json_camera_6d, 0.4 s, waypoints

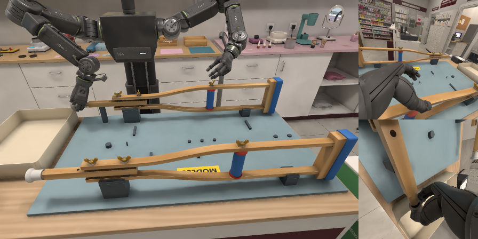R -456 -67 902, -62 35 70, 8 92 -39, 22, tips 10 23 104, 19 56 105, 5 58 105, -9 36 47, -18 35 43. L 134 -204 860, -75 57 32, -8 -56 82, 61, tips 13 -2 104, 20 -76 106, 5 -76 105, -9 -34 55, -18 -32 50. Base. Camera 551, -1 -83 -55
{"right": {"position": [-0.456, -0.067, 0.902], "rotation": [0.785, 0.188, 0.591, 0.077, 0.916, -0.394], "gripper": 0.022, "thumb": [0.010, 0.023, 0.104], "index": [0.019, 0.056, 0.105], "middle": [0.005, 0.058, 0.105], "ring": [-0.009, 0.036, 0.047], "little": [-0.018, 0.035, 0.043]}, "left": {"position": [0.134, -0.204, 0.860], "rotation": [-0.652, -0.595, -0.470, -0.077, -0.565, 0.822], "gripper": 0.061, "thumb": [0.013, -0.002, 0.104], "index": [0.020, -0.076, 0.106], "middle": [0.005, -0.076, 0.105], "ring": [-0.009, -0.034, 0.055], "little": [-0.018, -0.032, 0.050]}, "base": [0.000, 0.000, 0.000]}

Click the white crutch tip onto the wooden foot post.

{"right": {"position": [-0.448, -0.069, 0.903], "rotation": [0.779, 0.204, 0.593, 0.057, 0.919, -0.391], "gripper": 0.007, "thumb": [0.015, 0.056, 0.089], "index": [0.017, 0.039, 0.099], "middle": [0.004, 0.040, 0.097], "ring": [-0.009, 0.036, 0.047], "little": [-0.018, 0.035, 0.043]}, "left": {"position": [0.135, -0.204, 0.860], "rotation": [-0.652, -0.595, -0.470, -0.077, -0.565, 0.822], "gripper": 0.061, "thumb": [0.013, -0.003, 0.104], "index": [0.020, -0.076, 0.106], "middle": [0.005, -0.076, 0.105], "ring": [-0.009, -0.034, 0.055], "little": [-0.017, -0.033, 0.049]}, "base": [0.000, 0.000, 0.000]}
